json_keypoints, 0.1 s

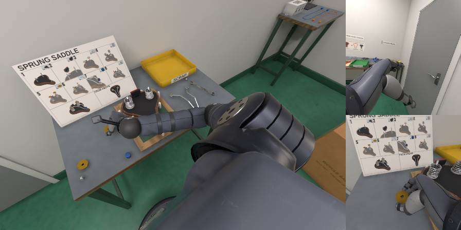R 537 -137 852, 42 45 -79, 74 -67 1, 23, tips 16 20 124, 14 71 126, 7 44 67, -10 41 60, -22 40 55. L 503 360 1205, 86 7 -50, -17 -89 -42, 96, tips 15 12 123, 21 -106 124, 4 -106 125, -13 -107 122, -28 -104 102. Base. Head -50 53. Camera 97 -56 1416, 38 -46 -80, -77 -64 0
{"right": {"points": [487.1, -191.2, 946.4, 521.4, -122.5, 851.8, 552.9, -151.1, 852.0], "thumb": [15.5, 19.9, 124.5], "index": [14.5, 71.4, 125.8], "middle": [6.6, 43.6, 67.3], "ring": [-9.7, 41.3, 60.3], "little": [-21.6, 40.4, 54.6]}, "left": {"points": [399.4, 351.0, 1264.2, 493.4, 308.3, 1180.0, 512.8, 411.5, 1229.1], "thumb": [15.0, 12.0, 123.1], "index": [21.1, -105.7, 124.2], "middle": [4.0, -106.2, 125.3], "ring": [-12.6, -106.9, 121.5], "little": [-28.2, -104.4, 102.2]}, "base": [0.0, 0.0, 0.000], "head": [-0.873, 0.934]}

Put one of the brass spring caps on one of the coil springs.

{"right": {"points": [490.9, -219.8, 971.8, 532.6, -158.3, 876.6, 552.5, -178.0, 876.7], "thumb": [15.7, 25.8, 123.7], "index": [15.1, 64.7, 124.8], "middle": [6.6, 44.4, 66.6], "ring": [-10.5, 41.3, 59.5], "little": [-21.3, 40.4, 54.6]}, "left": {"points": [399.3, 350.5, 1264.5, 493.3, 307.8, 1180.2, 512.7, 411.1, 1229.4]}, "head": [-0.871, 0.934]}
